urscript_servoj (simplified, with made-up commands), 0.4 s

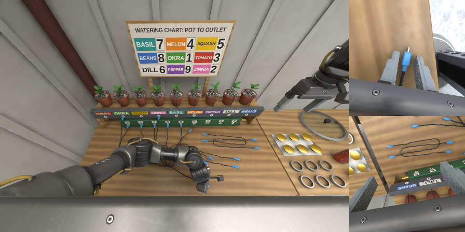R joints -25 132 17 114 -61 28 138, 429 -465 441, 0 0 -100, 0 100 0, 110. L joints 42 -13 -99 79 -58 -37 -125, 224 -183 21, -12 -33 -93, -94 35 0, 27. Torso joints 913. Base. Head 0 52. Camera 125 -1 782, 62 0 -79, 0 -100 0
right: servoj([-0.4287, 2.3041, 0.3008, 1.9965, -1.0597, 0.4932, 2.4011])
right: rq_move(0)
left: servoj([0.7348, -0.2192, -1.7267, 1.3791, -1.0124, -0.6438, -2.1785])
left: rq_move(193)
set_torso([0.913])
set_base([0.000, 0.000, 0.0000])
set_head([-0.0010, 0.9062])

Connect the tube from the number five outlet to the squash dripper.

left: servoj([0.7308, -0.2145, -1.7329, 1.3728, -0.9952, -0.6402, -2.1930])
left: rq_move(255)
